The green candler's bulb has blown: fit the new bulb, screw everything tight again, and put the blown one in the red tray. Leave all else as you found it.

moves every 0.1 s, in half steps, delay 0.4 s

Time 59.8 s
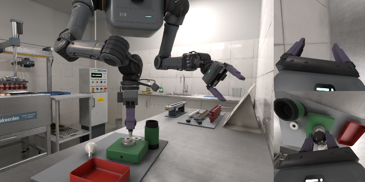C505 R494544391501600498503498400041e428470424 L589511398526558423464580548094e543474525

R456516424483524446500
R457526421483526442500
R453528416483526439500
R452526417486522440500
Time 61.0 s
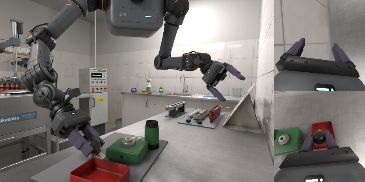C505 R472551355574559468461499408041e394462431 L589511398526558423464580548094e543474525

R499500498501500497500
hold
R500500500500500500500
hold
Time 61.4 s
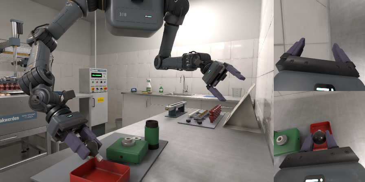C505 R471552354575557467460499408041e396463431 L589511398526558423464580548094e543474525

hold
R518510491
R534524482
R540536480500502500500e554510469
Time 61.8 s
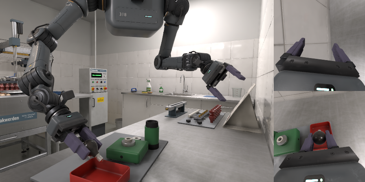C505 R471552354576557467460500408041e396463431 L589511398526558423464580548094e543474525

R532548486e559506465
R516546492e554506473
R503538498e542506484
R494530502e529504490
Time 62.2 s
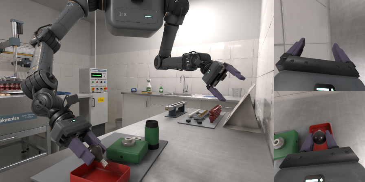C505 R476555351576556467460500408041e401464428 L589511398526558423464580548094e543474525

R492520503e517502493
R494510502
hold
R500502500
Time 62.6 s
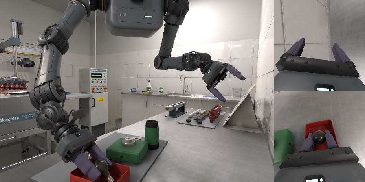C505 R479565350575557466459500409042e412465423 L589511398526558423464580548094e543474525

hold
hold
R501500502500500500510
R500500500500500500507
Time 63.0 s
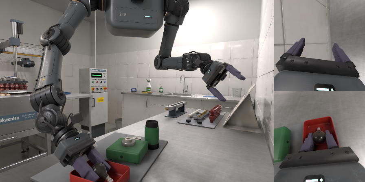C505 R478566350575557466459500409041e415466422 L589511398526558423464580548094e543474525

hold
R500500500
hold
hold
hold
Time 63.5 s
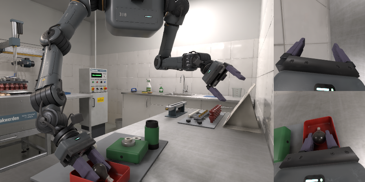C505 R478567350575557466459500409041e415466422 L589511398526558423464580548094e543474525

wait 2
R500476500
R499450503501502502500
R488444518503512505500
R484446537507522507503
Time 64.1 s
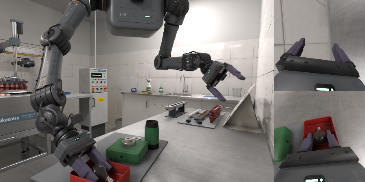C505 R478567350575557466459500409048e415466422 L589511398526558423464580548094e543474525

R476462562511534509500
R467482580511550512504
R462494595507560510500
R461496600504564507500
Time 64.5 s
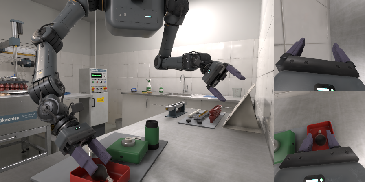C505 R477558352573559464455500411048e402464426 L588511398526558423464580548094e543474525

R461496596499564503500
R461496593493562500500
R466496583492552498503
R474498561491538497500
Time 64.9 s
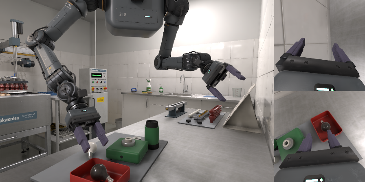C505 R470553368551567447427501432052e386463446 L589511398526558423464580548094e543474525

R482498534492524498500
R494500516496512501500
R501500504
hold
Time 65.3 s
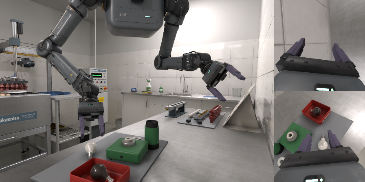C505 R461552389523566429405500470055e386466467 L589511398526558423464580548094e543474525

R500500500
hold
R500500500
hold
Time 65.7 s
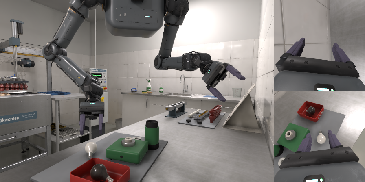C505 R459551394514563424402500481055e389468472 L589511398526558423464580548094e543474525

hold
R501524494500502500500
R501548487
R504558485
R502558489
R501546494
R500532500
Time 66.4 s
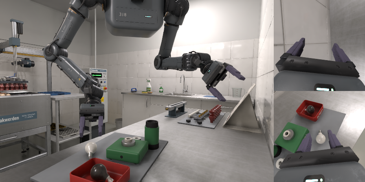C505 R459555393514563424402500482055e390469472 L588511398526558423464580548094e543474525

R499516503
hold
hold
R499500498500500500494
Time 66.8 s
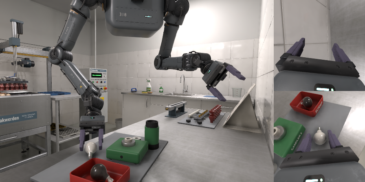C505 R459566391514563424402500482055e398474470 L589511398526558423464580548094e543474525

hold
hold
hold
R500498500500500500494
hold
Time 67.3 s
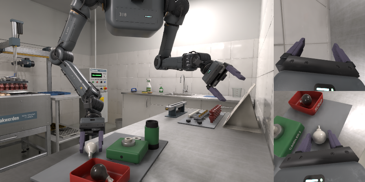C505 R459568391514563424402500482055e399474470 L589511398526558423464580548094e543474525

R500500500500500500494
hold
hold
hold
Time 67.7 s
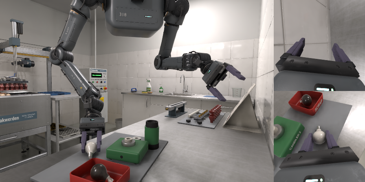C505 R459567391514563424402500482043e399474470 L589511398526558423464580548094e543474525

R500474500499498503494
R504444499501492509500
R516430499502474532500e464480490
R529432497502456554500e474484472
R531452499502454554500e481488450
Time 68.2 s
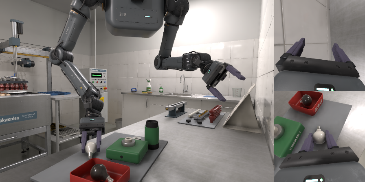C505 R459567391514563424402500482042e399474470 L589511398526558423464580548094e543474525

R523474499502462542500e488486431
R523486499503466537500e491478397
R522486497505466535500e497468370
R519488497504464538500e506458361
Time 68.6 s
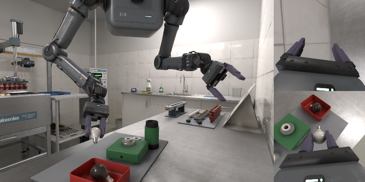C505 R464552391513568428413473460041e392470467 L589511398526558423464580548094e543474525

R519490499505458540500e517452371
R523490499505456543500e524450388
R525488498507452546500e527452407
R533486499508440552500e524454424
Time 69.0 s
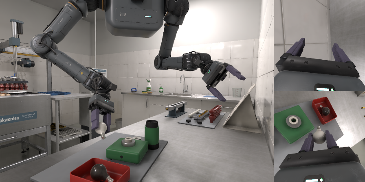C505 R469548391511573433438452438041e390465446 L589511398526558423464580548094e543474525

R536484500511432555500e521464445
R537484502511430553500e520478465
R536484500512430550500e526494478
R536484500512430547500e535504481
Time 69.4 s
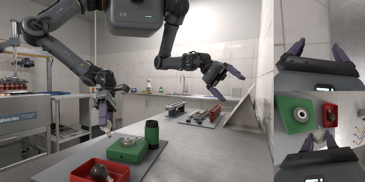C505 R473546390508579439483441421041e395455421 L589511398526558423464580548094e543474525

R538484499512428547500e552508477
R539484500514426546500e571500467
R543484503517420547500e597472440
R543486503517418544500e623432418
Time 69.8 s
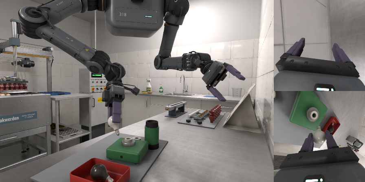C505 R481542390505585448548453426041e400449411 L588511398526558423464580548094e543474525

R532498500515432536500e630406420
R517510501511454527500e618408443
R507512500506478513500e573444473
R502506499502494503500e526480492
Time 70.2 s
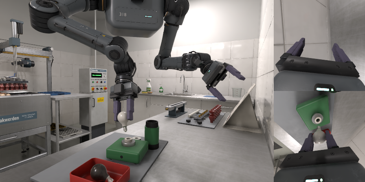C505 R490539390502591459593483468041e416446402 L589511398526558423464580548094e543474525

hold
R501502502
hold
hold
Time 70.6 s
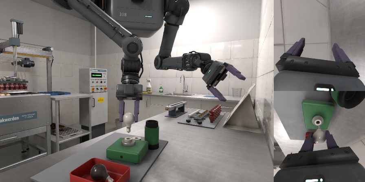C505 R493540390499593464600500496041e438429389 L589511398526558423464580548094e543474525

hold
R503514501e513500501
R501530502e523500502
R500530500e523502502
R500522500e516502502
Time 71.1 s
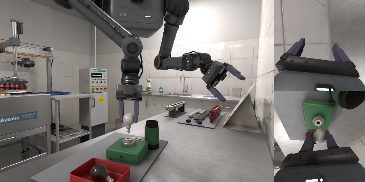C505 R493541390499593465600500496041e439429389 L589511398526558423464580548094e543474525

R500518500e513502501
R500516500e511502502
R500510500
hold
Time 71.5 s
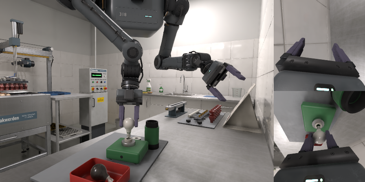C505 R493546390499593464600500496041e443429389 L589511398526558423464580548094e543474525

hold
hold
R499504498500536500500
R499504498502576499500
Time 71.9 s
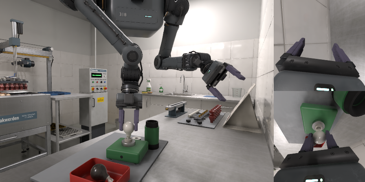C505 R493548390499593465600500496042e445430390 L588511398526558423464580548094e543474525

R497504499500596500500
R498504501500604500500
R498504501499608498500
R498506501499610498500e544508516
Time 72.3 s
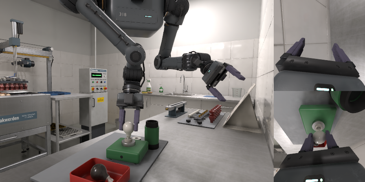C505 R493548390492594466597500477042e446432391 L589511398526558423464580548094e543474525

R499506503499610498500e552480502
R499504503497610499500e540478499
R499504503497610499500e519490499
R501504502497610499500
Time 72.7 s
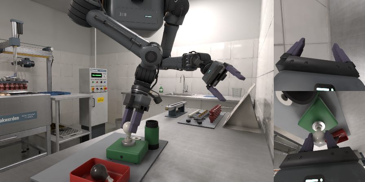C505 R492549391470594482552501415042e452442397 L589511398526558423464580548094e543474525

R501504502497610499500e478510496
R501504502498608501500
R502504503498610501500
R504504502498610501500
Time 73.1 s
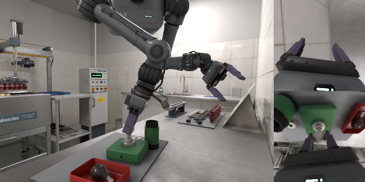C505 R492549391467594511471501404041e461438398 L589511398526558423464580548094e543473525

R504504502498610501500
R503504501499610503500
R503504501501610502500
R504504499500610500500
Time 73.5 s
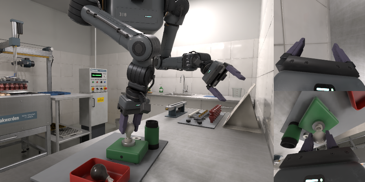C505 R493549392485594532410501457041e452441397 L589511398526558423464580548094e543474525

R504504499500610500500
R503504498500610500500
R503504498500610500500
R503504498502610499500
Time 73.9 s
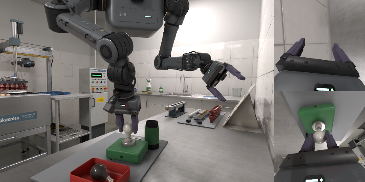C505 R493549392513594533407500537041e431447399 L588511398526558423464580548094e543474525

R502504496502610499500
R501504497502612499500
R501504497503610501500
R501504497503610501500
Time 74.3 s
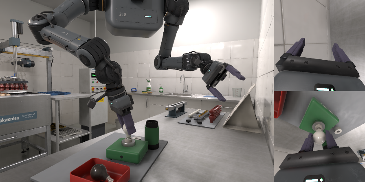C505 R494549391533594511465501594042e410455411 L588511398526558423464580548094e543474525

R501504497502610499500e511538555
R499504496501610497500
R498504497501610497500
R499504498502610496500
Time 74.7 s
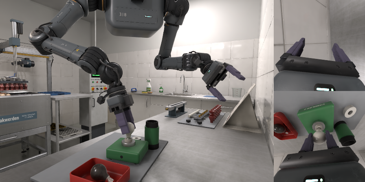C505 R494549391530594483546501589042e402463426 L588511398526558423464580548094e543474525

R499504498502610496500
R497504499501606497500
R498504501499586498500
R498502501499562498514
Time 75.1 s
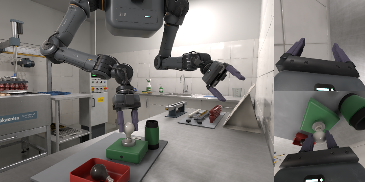C505 R493549390508593465597501525042e406471437 L589511398526558423464580548094e543474525

R500502500501534497500
R500502500501512497500
R500502500
R500502500500500500500
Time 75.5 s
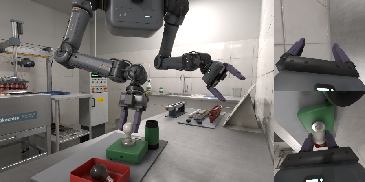C505 R492549390484593468590501456041e419477442 L589511398526558423464580548094e543474525

R500500500
hold
hold
hold
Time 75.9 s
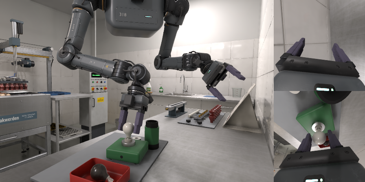C505 R493550390482594470585500447055e422478443 L589511398526558423464580548094e543474525

R500502500506476506500
R500502500513450513500
R500500500519428518500
R500500500523412520500
R500502500525404519500e511502502
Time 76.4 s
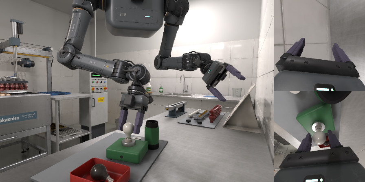C505 R493550390482594470585500448055e422478443 L589511398526558423464580548094e543474525

R501502502525400519500
R500500500524396518500
R501500502523396516500
R501502502522396514500
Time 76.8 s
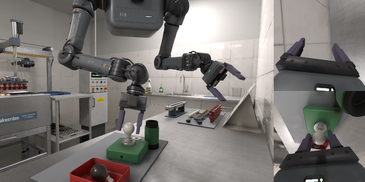C505 R493550390484595474599516498056e422478444 L589511398526558423464580548094e543474525

R502502499521396513500
R500502500519396511500e512484456
R501500502518394509500
R500500500517394508500
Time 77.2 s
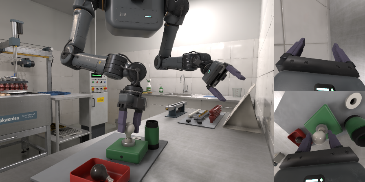C505 R493550391489598481567521571056e426478443 L589511398526558423464580548094e543474525

R500502500515396504500
R498500501514396503500
R498500501514394503500
R501500502513400501500
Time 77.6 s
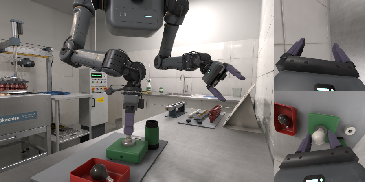C505 R493550391493599488492511599056e428475434 L589511398526558423464580548094e543473525

R503500501511410498494
R500500500508430497500
R500500500503452498500
R500500500502476499500
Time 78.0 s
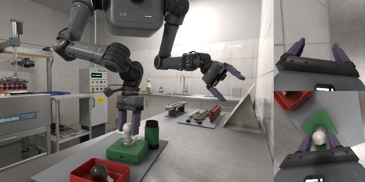C505 R493551391497600495422501562056e426468422 L588511398526558423464580548094e543473525

R500500500502494499494
hold
R500500500500502500494
hold
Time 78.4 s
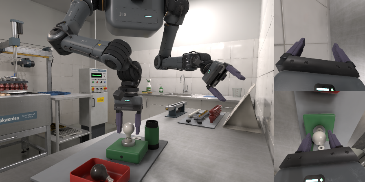C505 R493551391500600500401500512050e425464416 L589511398526558423464580548094e543473525

hold
R500502500500538500500
R500502500500578500494
R500502500500600500500
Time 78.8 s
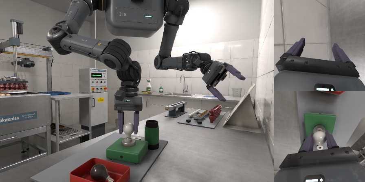C505 R493551391500600500400500510042e425464416 L589511398526558423464580548094e543473525

R500502500500610500500e511530541
R501502502500614500500
R503502501500616500500
R502502499500616500500
